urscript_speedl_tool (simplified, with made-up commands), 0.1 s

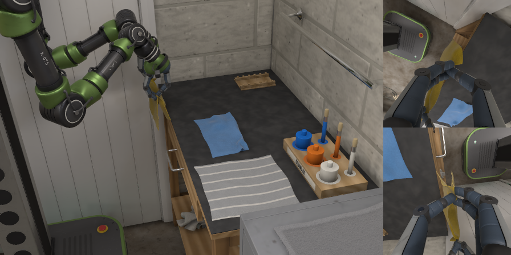R -147 736 1414, 0 100 0, -98 0 -18, 0, tips 0 7 140, 12 19 144, -12 17 145. L -196 734 1573, -2 100 -1, 84 2 54, 0, tips 0 7 141, 12 5 144, -12 -2 141. Base. Camera 1649, -2 53 85, 100 5 0

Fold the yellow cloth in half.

right: speedl(in_tool([-0.003, 0.009, 0.051, 0.00, 0.00, 0.00]), a=5)
right: rq_move(255)
right: set_thumb([0.000, 0.000, 0.000])
right: set_index([0.000, 0.000, 0.000])
right: set_middle([0.000, 0.000, 0.000])
left: speedl(in_tool([0.008, -0.001, 0.048, 0.00, 0.00, 0.00]), a=5)
left: rq_move(255)
left: set_thumb([0.000, 0.000, 0.000])
left: set_index([0.000, 0.000, 0.000])
left: set_middle([0.000, 0.000, 0.000])
set_base([0.000, 0.000, 0.00])
